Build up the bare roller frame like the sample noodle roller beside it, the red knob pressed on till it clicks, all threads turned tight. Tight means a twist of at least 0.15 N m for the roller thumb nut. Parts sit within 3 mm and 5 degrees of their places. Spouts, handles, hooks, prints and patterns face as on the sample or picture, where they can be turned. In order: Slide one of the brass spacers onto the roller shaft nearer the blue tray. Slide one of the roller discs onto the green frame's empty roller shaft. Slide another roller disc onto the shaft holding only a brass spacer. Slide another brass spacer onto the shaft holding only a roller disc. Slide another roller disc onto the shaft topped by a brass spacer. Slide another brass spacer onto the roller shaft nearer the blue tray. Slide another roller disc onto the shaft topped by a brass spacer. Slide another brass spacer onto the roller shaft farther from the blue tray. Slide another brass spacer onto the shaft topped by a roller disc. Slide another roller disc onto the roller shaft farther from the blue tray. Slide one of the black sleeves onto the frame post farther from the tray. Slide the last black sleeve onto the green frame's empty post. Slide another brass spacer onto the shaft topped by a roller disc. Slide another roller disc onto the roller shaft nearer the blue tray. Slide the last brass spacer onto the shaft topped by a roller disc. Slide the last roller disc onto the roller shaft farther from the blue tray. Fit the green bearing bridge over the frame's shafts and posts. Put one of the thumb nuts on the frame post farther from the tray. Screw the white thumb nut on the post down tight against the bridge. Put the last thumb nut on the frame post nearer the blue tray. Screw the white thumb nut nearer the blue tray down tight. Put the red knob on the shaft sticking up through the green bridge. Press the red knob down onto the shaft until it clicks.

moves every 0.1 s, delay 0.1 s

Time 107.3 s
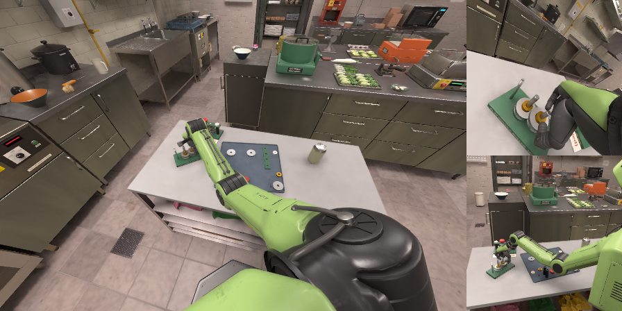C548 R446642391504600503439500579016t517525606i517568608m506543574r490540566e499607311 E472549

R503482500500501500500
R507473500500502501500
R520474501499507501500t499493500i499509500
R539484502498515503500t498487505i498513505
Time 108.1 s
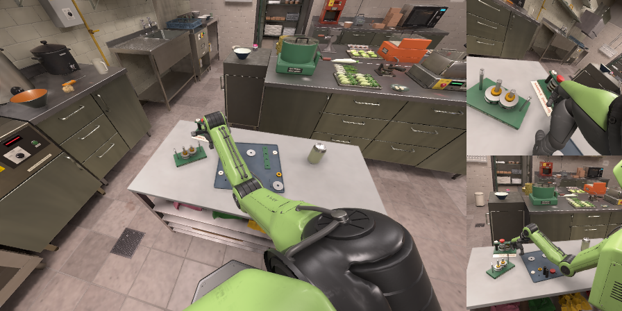C548 R474636392497600500474499597035t515512611i515581612m506543574r490540566e516615310 E472549

R550527503499521503500
R542525503500517503500
R532522502500513502500
R521518501500508501500
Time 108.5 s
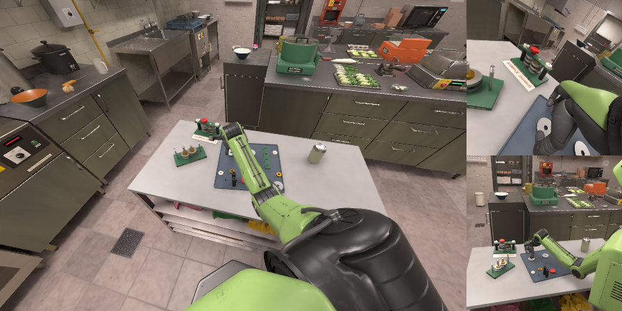C548 R492646393492600500501500600035t515512611i515581612m506543574r490540566e529620306 E472549

R513513501500504500500
R506508501500502500500
R502505500
hold
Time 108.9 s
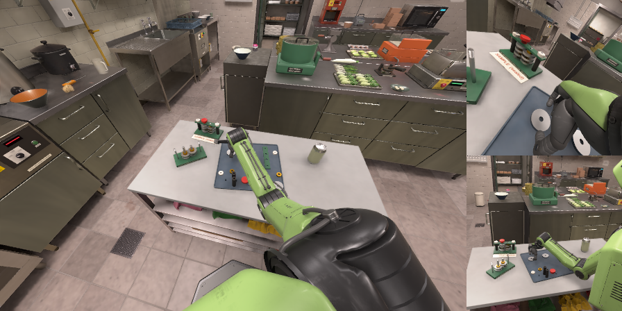C548 R496651394491600501505500600035t515512611i515581612m506543574r490540566e532621305 E472549

hold
hold
R500503501
R499507502500499500500
R499508502
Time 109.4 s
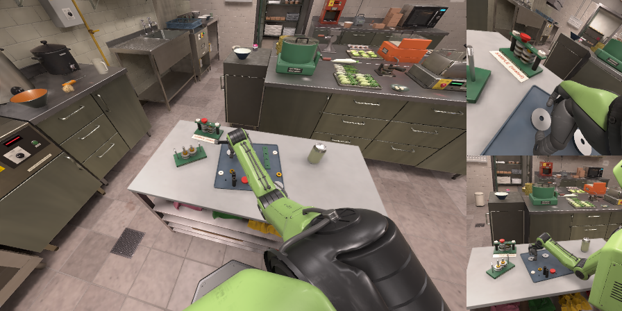C548 R496652394491600501504500600035t515512611i515581612m506543574r490540566e532621305 E472549

R499508502
R499508501
R500507500t501504495i501496495
R500506500t501505495
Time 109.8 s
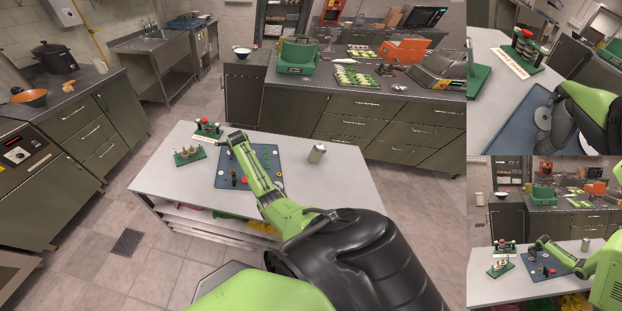C548 R495656395491600500504500600033t515513610i515580611m506543574r490540566e531621304 E472549

R500505500500499500500i501496496
Rt500504499i500496500
Rt500505500i500495500
Rt500504500i500501500
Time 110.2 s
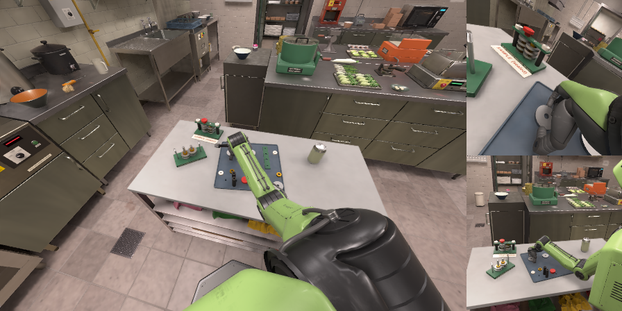C548 R495657395491600500503500600026t516518607i516575608m506543574r490540566e531621304 E472549

R500501500t501504499i501496498m500500499r500500499
Rt501509498i502491497m500500497r500500497
Rt501512497i502486496
R500499500m500500497r500500497
R498494500t501513497m500500497r500500497
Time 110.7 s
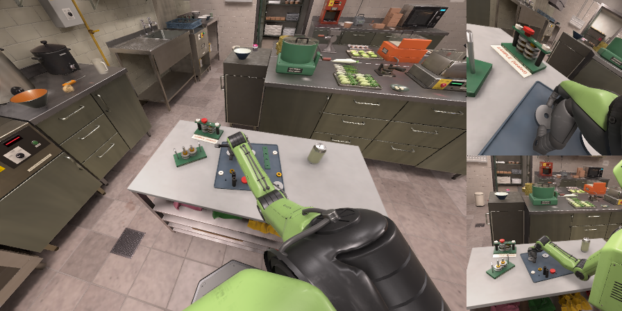C548 R495657395491600500503500600025t516519607i516575607m506543571r490540563e531621304 E472549

R495486499m500500497
R487477498500497500500m500500497r500500497
R477470496500493500500
R464465495500489500500m500500497r500501497
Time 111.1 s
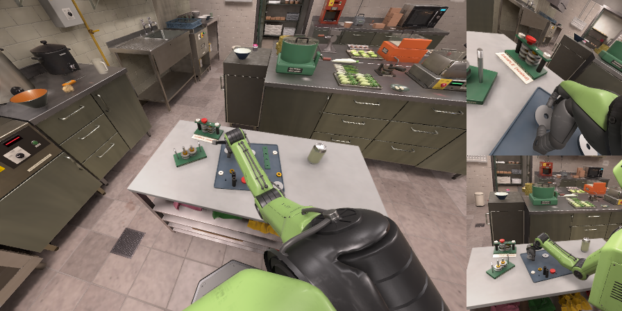C548 R490648393491600500498500600025t517519607i516575607m506543567r490540559e528620306 E472549

R453463494500486500500
R446465492500483500500m500500497
R441467491500481500500m500501498r500501499
R438474491500481500500
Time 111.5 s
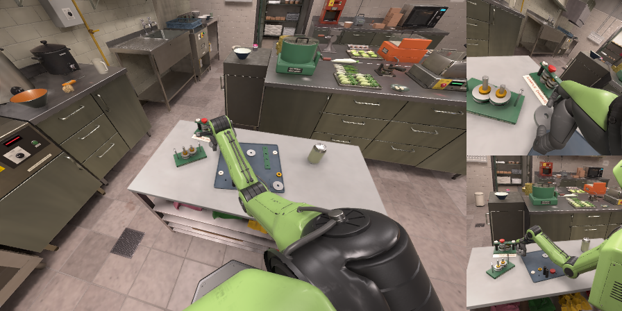C548 R467633390492600498474500596025t517519607i516575607m506544564r490541557e512614309 E472549

R437481491500481500500
R442491491500484500500m500501499r500501499
R449498492500487501500
R465508494500491501500
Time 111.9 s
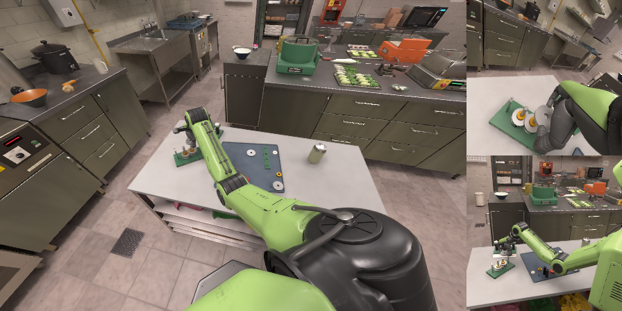C548 R443628387493600495451500587025t517519607i516575607m506545563r490542556e496605311 E472549

R480514496500495500500
R491514498
R497509499
hold
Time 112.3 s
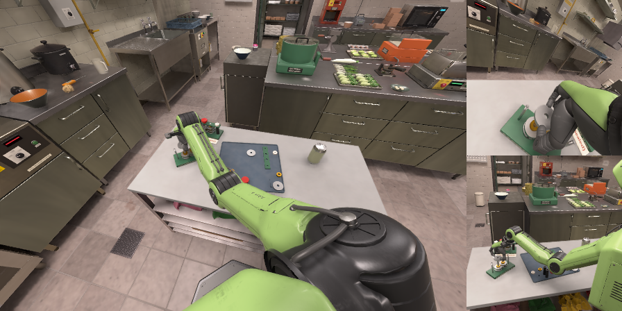C548 R437634386493600495446501584025t517519607i516575607m506545562r490543556e494604310 E472549

hold
R500499500501500500500
hold
R500500500
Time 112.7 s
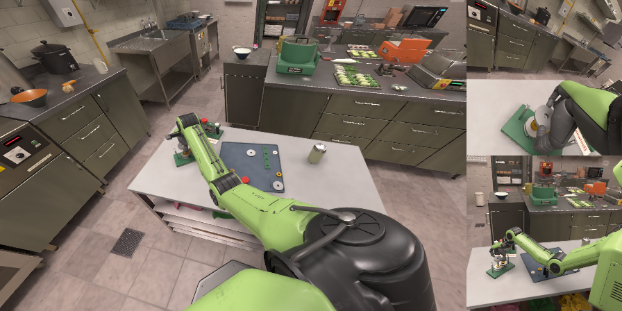C548 R437634386493600495446500584025t517519607i516575607m506545562r490543556e494604309 E472549

R500501501500501501500
R500503501499502501500
R500505501499503501500
R500505501499502501500
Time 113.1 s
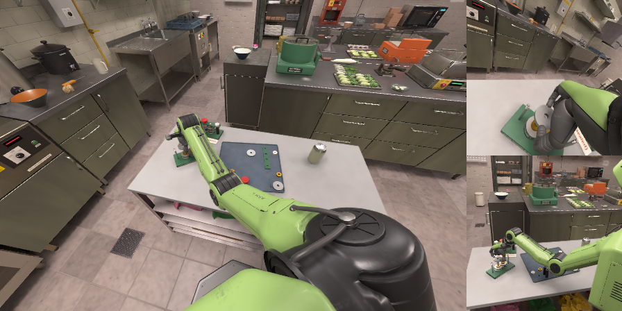C548 R437635386491599495449500586025t517519607i516575607m506545562r490543556e494605309 E472549

R500505500
R500505500
R500505500
R500505500
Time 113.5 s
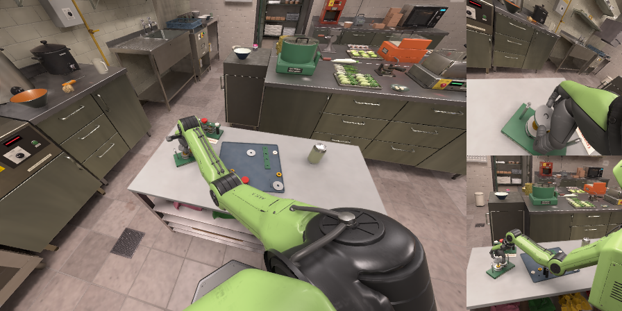C548 R437638386491599494449500586025t517519607i516575607m506545562r490543556e494605309 E472549

R500505500
R500505500500501501500
R500504500
R500504500500500500500
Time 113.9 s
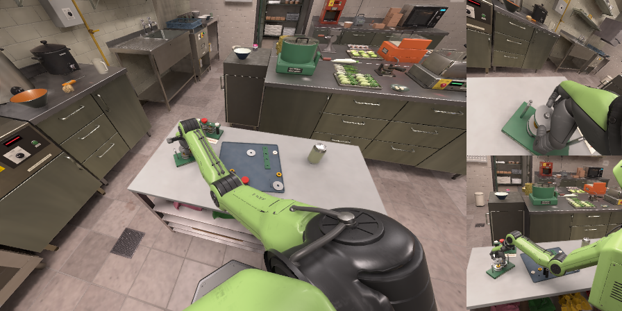C548 R437640386490599494450500587025t517519607i516575607m506545562r490543556e495606309 E472549

R500505500
R500505500t500511496i502489497
Rt500505499i501495499
Rt500499500i500501500
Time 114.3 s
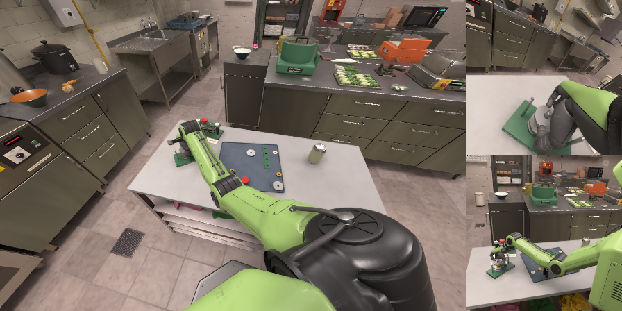C548 R437642386490599494450500586026t516519607i517575608m506545562r490543556e495606309 E472549

Rt499498501i499502500
Rt499497502i499504500
Rt499495503i499505503m500499504r500499503
Rm500499506r500498506
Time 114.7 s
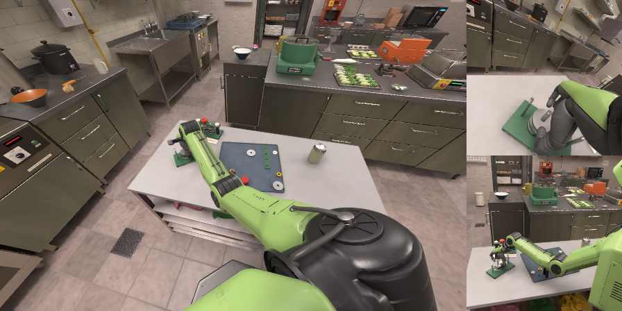C548 R437642386490599495450500586031t516516609i516578608m506545563r490542556e495606309 E472549

Rm500500506r500498508
Rt500499500m500500506
Rm500500505r500500504
Rm500499504
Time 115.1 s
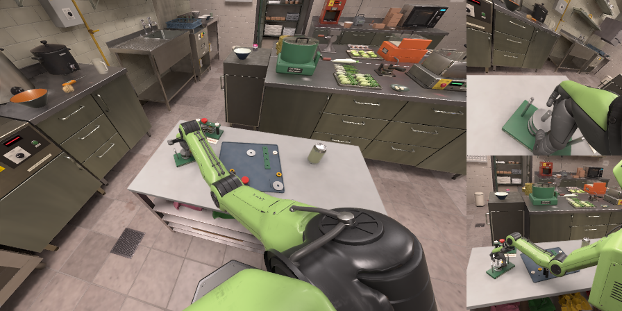C548 R437642386490599494450500586034t515513610i515580610m506544571r490540564e495606309 E472549

Rm500500502
Rm500500502
Rm500500502
R501495499
R502489499
R508481495501498499500
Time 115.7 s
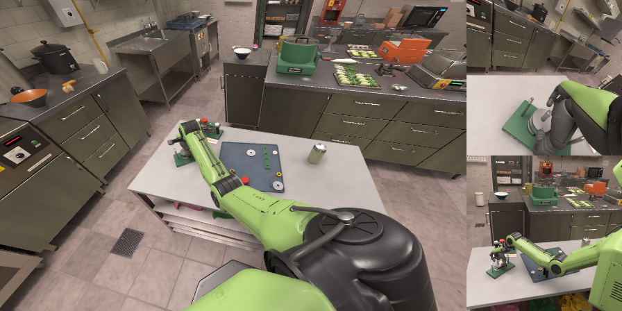C548 R437641386490599494450500586033t515513610i515580610m506544575r490540565e495606309 E472549

R516475489502497497500t500502497i500498497r500500501
R530481479503496495500t501510496i501489497m500500499
R543491470504494493500t502511497i502488498
R550498465504494492500t500502499i500499499
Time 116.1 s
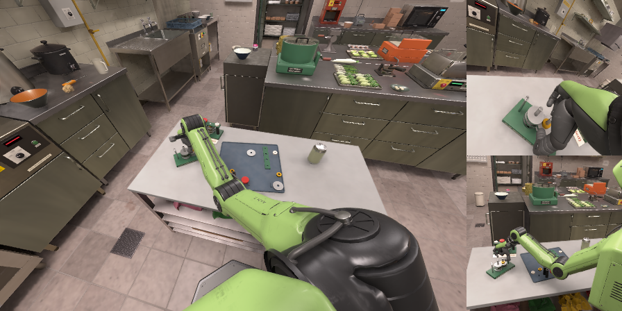C548 R450632378497600499444499583021t516521607i517571608m506544574r490540566e501614303 E472549

R553501463505495492500t500498500i500498500
R555503463505496492500t500501500i500497500
R555505463505497491500
R554506463505499492500t500504500
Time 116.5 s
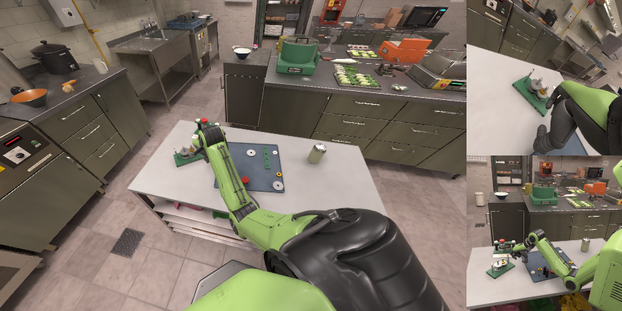C548 R473633362508599508439499579018t517523607i517568608m506544574r490540566e515627290 E472549

R554508464505500492500t500502499i500498499r500500499
R548508468504500492500t500501500i500501500r500499500
R541509472503501493500t500501499i500498499
R531510479503501495500t501504499i501496499m500500498r500500498
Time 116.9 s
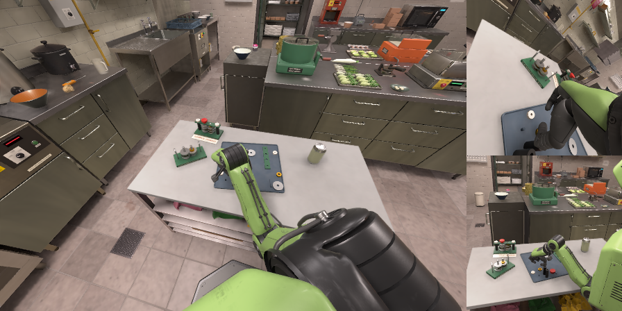C548 R492635350518597514439499579016t517525606i517568607m506544574r490540566e534634277 E472549

R521509487502500497500t501501500i500501500m500500501r500501500
R512508493501500498500i500502501m500500501
R506507497t500499501r500500501
hold
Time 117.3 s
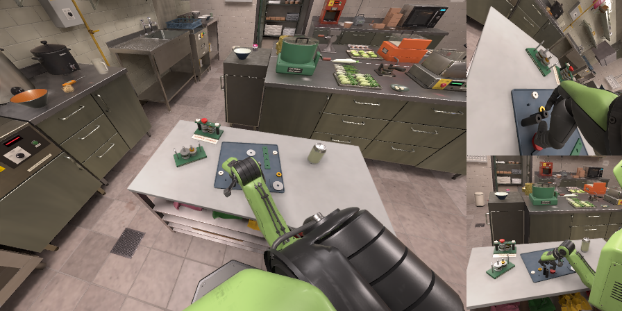C548 R500639344522596517440499580014t517526606i517568608m506544574r490541566e542634271 E472549

hold
R500500500
hold
Rt499498500i499502500
R500500501499501501500t498489502i498511500
R501500502499503502500t497485509i497518512
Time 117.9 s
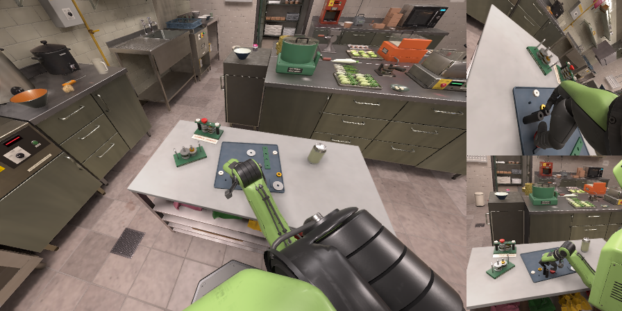C548 R501640344522596516440500580020t516523607i517571608m506544574r490540566e542634271 E472549

R502500502499506503500t499483515i499518517
R502500503498508504500t502487514
R502499504498511506500t501493508i500504505
R503499505498513507500t501498503
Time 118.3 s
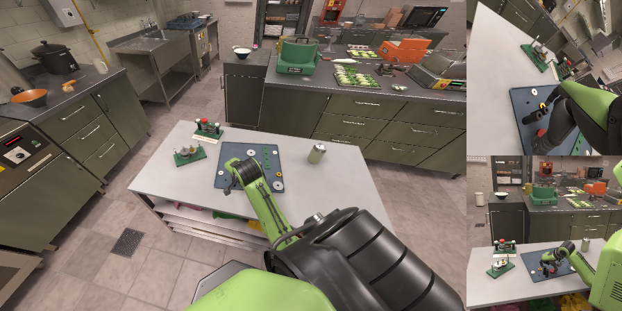C548 R502640346516598511453498588048t516504624i515590625m506544574r490540566e543634272 E472549

R503499505498514508500t499499501
R503499505499514509500
R504500505499514509500t499499500
R504500505499514509500
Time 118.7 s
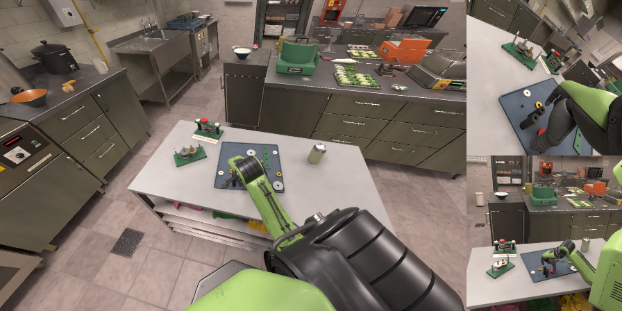C548 R502640347506600507471495595048t516503625i515590625m506544574r490540566e546633274 E472549

R504499505500513509500
R504499505500513509500
R504499505501513510500
R504500506502513510500
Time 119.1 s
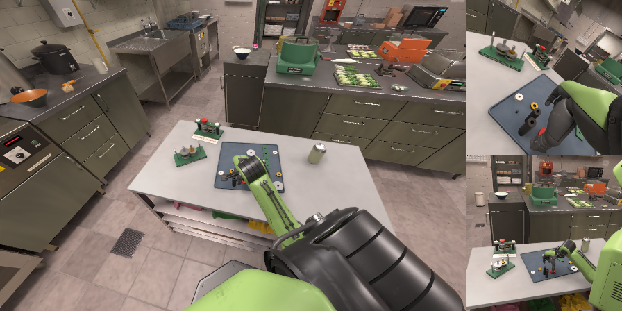C548 R504639350493600507492492599049t515503624i515590625m506544574r490540566e551632275 E472549

R504500506502512510500
R504500506503511510500
R504501505503509509500
R503504504503507508500
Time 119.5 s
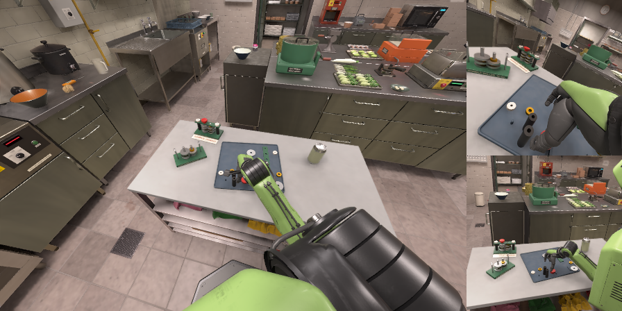C548 R505640353478597513511489599049t515503624i514590625m506544574r490540566e556631273 E472549

R502509503502503505500
R501515501
R500518500500498500500
R500518500500497500500
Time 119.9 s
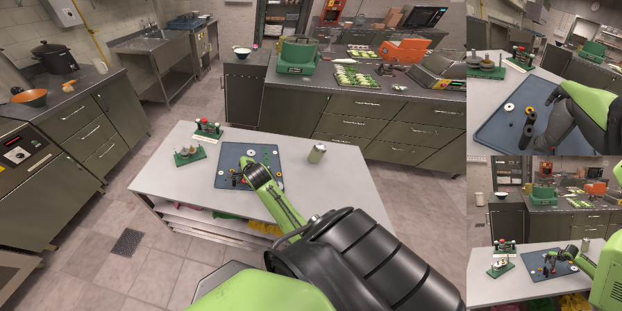C548 R505645353475596514511488599049t515503624i514590625m506544574r490540566e559631270 E472549

R499517501
R497514502500498500500
R493509503500497500500
R490503504500497500500
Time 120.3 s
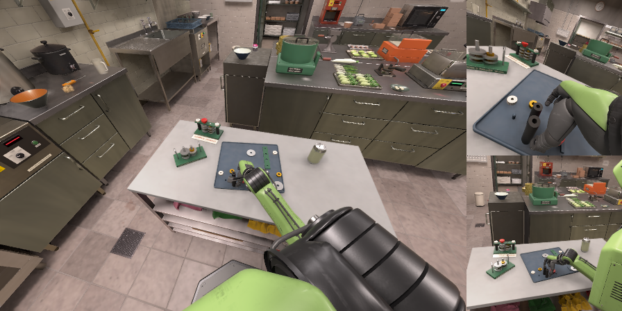C548 R503651354475596514508488599049t514503624i514590625m506544574r490540566e558632268 E472549

R489501505500498500500
R490501507500498500500
R494497505t503501500
R499493501500500499500t504503500i501498498
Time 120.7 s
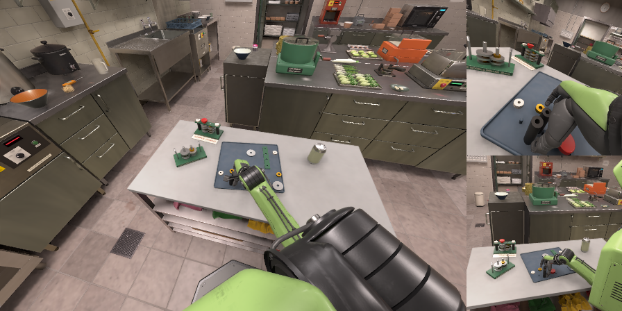C548 R499651356475596512505488599050t514502624i514590625m506544574r490540566e552633269 E472549

R501491499500499498500t502506495i501490486
R500493498499498496500t501511487i501488483
R498496497499496496500t500511483i501491486
R497497497499496496500t500509487i501491495
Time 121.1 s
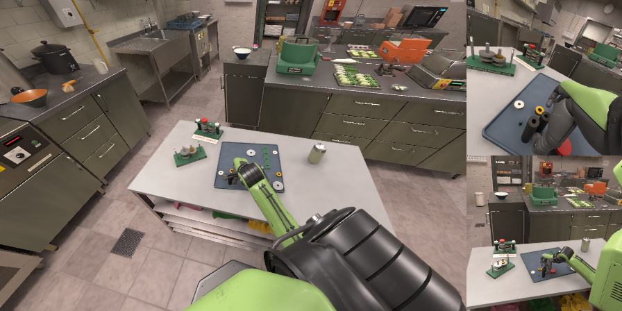C548 R499648355479597511501489599031t517514613i516577609m506544574r490540566e551633271 E472549

R498498497499496495500t500510494i501491499
R498498497499495495500t501510498i501495500
R498499497499495495500t500504500i500497500
R498499497499495495500
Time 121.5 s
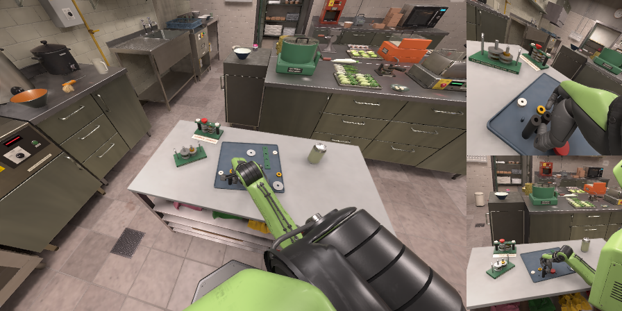C548 R499647353486599508493491599017t517524607i517569608m506544574r490540566e548633272 E472549

R498499497499495496500t500499500
R498499497499495496500t500501500
R498499497499495496500t500501499i500497499m500500499r500500499
R498499497499495496500t500501500i500499500m499500500r500500501
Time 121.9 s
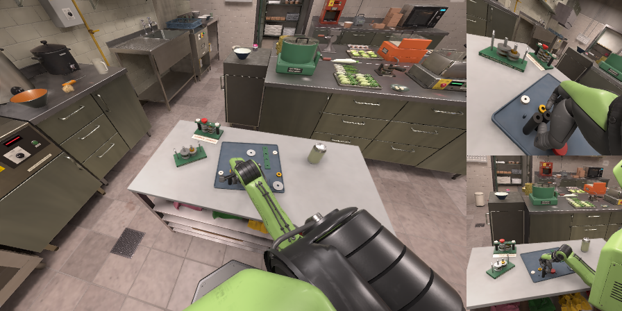C548 R498647352492599506485493599016t517524607i517568608m506544574r490540566e546634272 E472549

R498499498499495496500t500502499i500498499m499500500r500499500
R498499498500495496500t501501500i500501500r500500501
R498499498500495496500
R498499497500494496500m501500500
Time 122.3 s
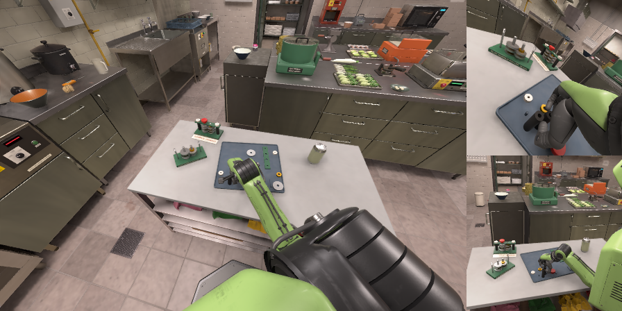C548 R498647351497600505477495597015t517526606i517568607m506544574r490540566e544634273 E472549

R498499497500494496500
R498499498500495496500
R499499499500497498500r500500499
R499500499500499499500
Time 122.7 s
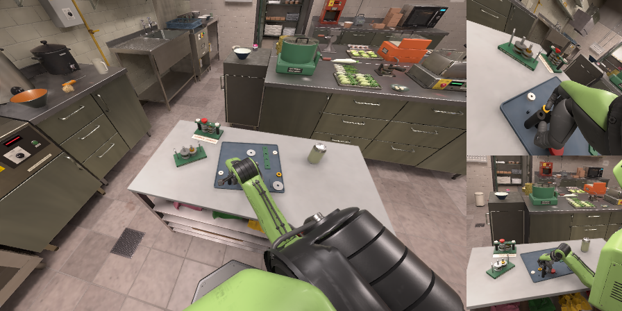C548 R497646350502600505470496595015t518526606i517568607m507544574r490540566e542634273 E472549

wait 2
R500500500
hold
R500500500500499499500
R499500499500497498500
R498499498500495497500
